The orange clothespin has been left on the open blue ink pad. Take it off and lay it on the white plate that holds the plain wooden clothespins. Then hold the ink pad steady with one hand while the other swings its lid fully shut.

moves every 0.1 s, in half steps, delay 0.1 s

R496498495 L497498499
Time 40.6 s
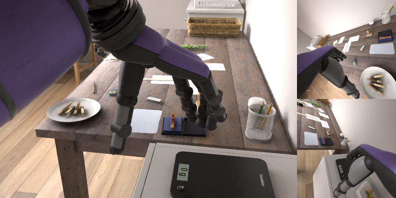C525 R505584391501600499583500556168t526481716i537682718m507683719r478684713l451681680e410553277 L431590539500600500418500443168t526519716i537317718m507317719r478316713l451319680e324531611

Ri499500500m500497500
Ri496500500m500466497r500482502l500496502
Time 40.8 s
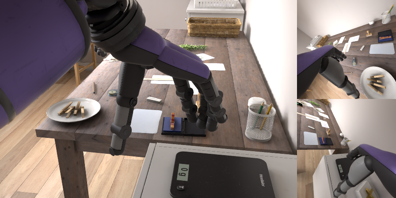C525 R505584391500600500583500556168t526481716i537682718m507683719r478684713l451681680e409554277 L431590539500600500418500443168t526519716i537317718m507317719r478316713l451319680e324531611

Ri493500499m501423474r501428488l503461511
Ri492500499m503405433r503397448l510407492
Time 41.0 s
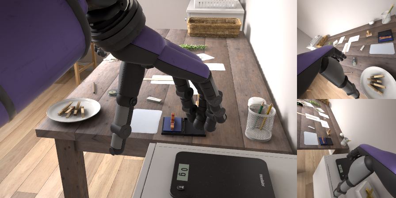C525 R505584391500600499583500556164t526482716i534682718m507662718r478673714l451678682e410553277 L431590539500600500418500443168t526519716i537317718m507317719r478316713l451319680e324531611

Ri494500499m503431425r504412407l513394444
Rm503471446r503459419l507434419
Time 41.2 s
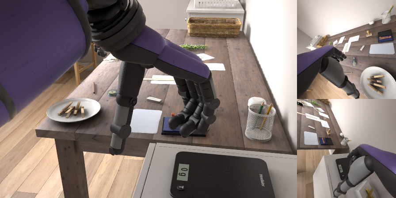C525 R505584391500600499583501556128t526481716i529682717m509590673r479591682l457610685e410553277 L431590539500600500418500443168t526519716i537317718m507317719r478316713l451319680e324531611

Rr502492456l504481435
Rm501498489l500501477
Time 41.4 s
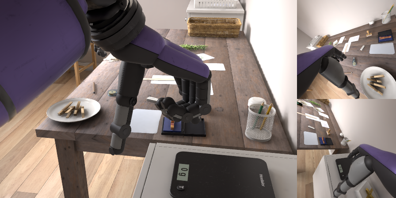C525 R505584391500600499583500556122t526481716i527682717m510577640r482570622l462567621e410553277 L431590539500600500418500443168t526519716i537317718m507317719r478316713l451319680e324531611

Rm500500492r501500496l501500497
Rl501500497
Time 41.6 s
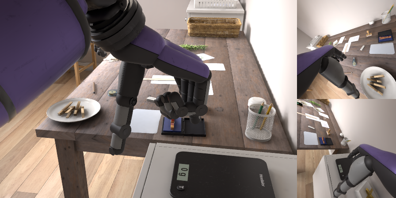C525 R505584391500600499583500556122t526481716i527682717m511576636r483570618l462568609e410553277 L431590539500600500418500443168t526519716i537317718m507317719r478316713l451319680e324531611

Rl501500497
Rl501500497
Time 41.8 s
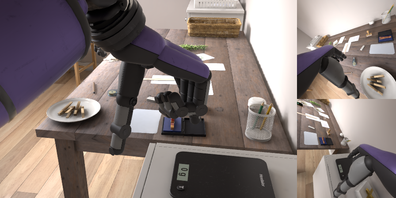C525 R505584391500600499583500556122t526481716i527682717m511576631r483570616l463568609e410553277 L431590539500600500418500443168t526519716i537317718m507317719r478316713l451319680e324531611

Rl500500497e519470505
Re518484507
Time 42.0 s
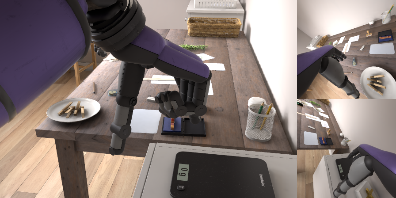C525 R505584391500600499583500556122t526481716i527682717m511576630r483570615l463568607e410553277 L431590539500600500418500443168t526519716i537317718m507317719r478316713l451319680e324531611

Re521496513
Re522502517
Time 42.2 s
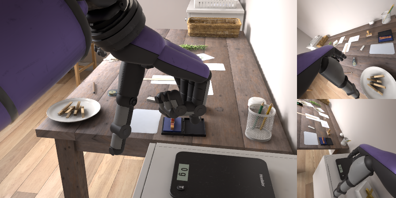C525 R505584391500600500583500556122t526481716i527682717m511576630r483570615l463568604e410555278 L431590539500600500418500443168t526519716i537317718m507317719r478316713l451319680e324531611

Re523504518
Re521506519
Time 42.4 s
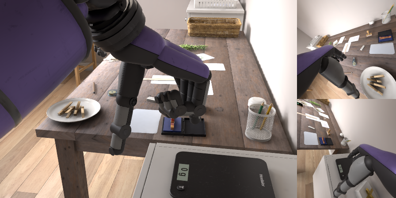C525 R505584391500600500583500556122t526481716i527682717m511576630r483570615l463568604e410559280 L431590539500600500418500443168t526519716i537317718m507317719r478316713l451319680e324531611

Re523510523
Re524514525
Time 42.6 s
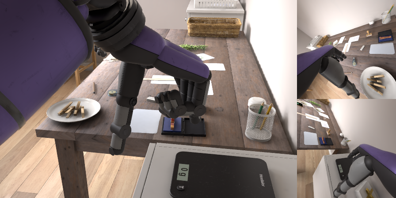C525 R505584391500600500583500556122t526481716i527682717m511576630r483570615l463568604e411562281 L431590539500600500418500443168t526519716i537317718m507317719r478316713l451319680e324531611

R498500501e522518527
R500502511500502500500t500507501i499485502e527508528
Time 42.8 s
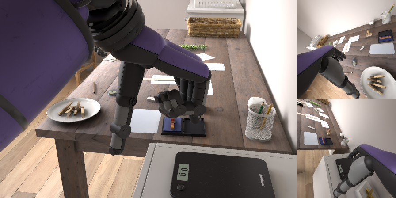C525 R505584391500600500583500556122t526481716i527682717m511576630r483570615l463568604e411566284 L431590539500600500418500443168t526519716i537317718m507317719r478316713l451319680e324531611

R502506532500506500500t500512501i499480502e538484523
R503512549500508500500t500513501i500483501
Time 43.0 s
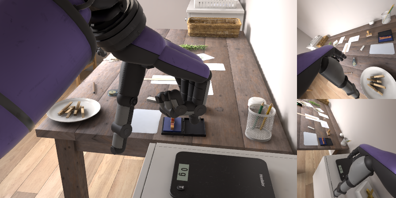C525 R505585393500600500584500555113t526485717i526673719m511576630r483570615l463568604e412569286 L431590539500600500418500443168t526519716i537317718m507317719r478316713l451319680e324531611

R506514560499510498500t500513500i500487500
R508512564503512497500t500513500i500487500
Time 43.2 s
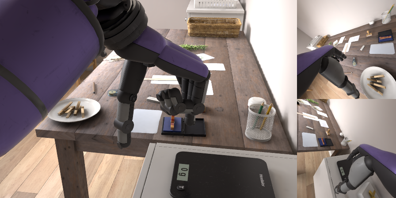C525 R506586397499600499585502553101t527493717i526663719m511576630r483570615l463568604e416566288 L431590539500600500418500443168t526519716i537317718m507317719r478316713l451319680e324531611

R507512567505512496500t500513500i500486500
R507514569507512495500t500513500i500487500
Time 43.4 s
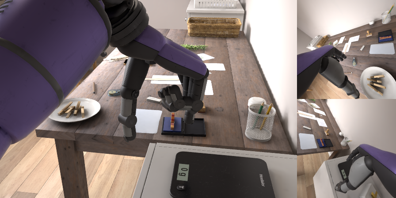C525 R507588404499600497587503548089t527501718i526656719m511576630r483570615l463568604e422563291 L431590539500600500418500443168t526519716i537317718m507317719r478316713l451319680e324531611

R510518574505512496500t500513500i500487500
R511520587506514498500t500512500i500487500
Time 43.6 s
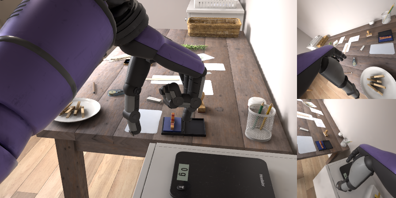C525 R508590414499600497590502543074t527511718i526645719m511576630r483570615l463568604e426565297 L431590539500600500418500443168t526519716i537317718m507317719r478316713l451319680e324531611

R512522599506516498500t500511500i500488500
R510524606505518496500t500511500i500488492
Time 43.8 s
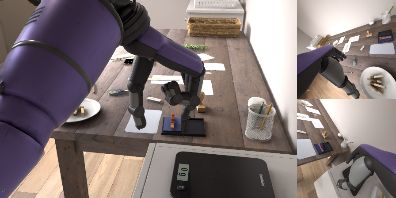C525 R510592420499600498592502539065t526516717i526638719m511576630r483570615l463568604e431570307 L431590539500600500418500443168t526519716i537317718m507317719r478316713l451319680e324531611

R511524608502518495500t500511500i501489486
R510524606502518495500t500510500i500495491e540534626
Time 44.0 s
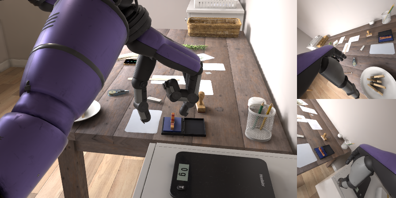C525 R511596435498600499595502530051t527525718i527627715m511576630r483570615l463568604e437575320 L431590539500600500418500443168t526519716i537317718m507317719r478316713l451319680e324531611

R512524606503518497500t500510493i501496491e534524622
R514524605503518497500t500510488
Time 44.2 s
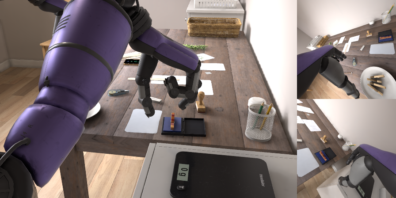C525 R513599446499600498597502522043t527531717i527624708m511576630r483570615l463568604e441579333 L431590539500600500418500443168t526519716i537317718m507317719r478316713l451319680e324531611

R512524606503516497500t501509485i500499497
R510524606502516495500t501508500i501494497m500500498r500501498l501501498
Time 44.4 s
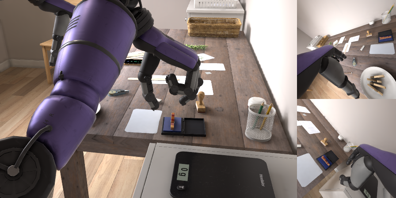C525 R515602457498600498599502515034t527538709i528622703m511576630r483570615l463568604e444581345 L431590539500600500418500443168t526519716i537317718m507317719r478316713l451319680e324531611

R511526604502518495500t500499503i500500499m500500499r499500500l501500500
R512526599504518494500t500501497
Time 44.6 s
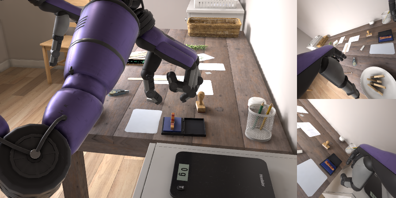C525 R517604469498600498600502509029t528542708i528620702m511576629r483570614l463569603e446582358 L431590539500600500418500443168t526519716i537317718m507317719r478316713l451319680e324531611

R510530591504518494500t499503495i500498500m500500499r499500500l501500500
R507536573504516494500t500510494i501492498m500500495r500501495l500501496
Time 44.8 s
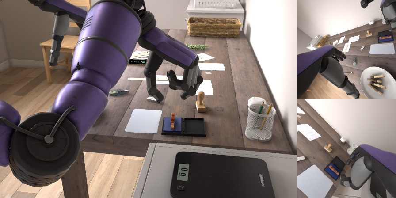C525 R518608479498600499600502502030t528542706i528621702m511576629r482570615l463568604e447584371 L431590539500600500418500443168t526519716i537317718m507317719r478316713l451319680e324531611

R503540553502514495500t500500497i499500500m500500501r500500501l500500501
R501542528504510494500t500497497i499504501l500500502e489516535
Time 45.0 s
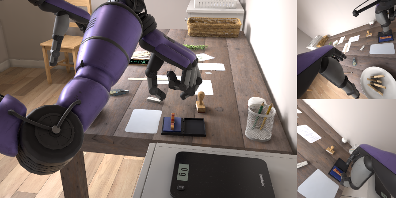C525 R519612486498600498600502495022t527548703i529616701m511576626r482571612l463569602e446584381 L431590539500600500418500443168t526519716i537317718m507317719r478316713l451319680e324531611

R498536510504506494500l501500503
R497522499t500497499l501500500
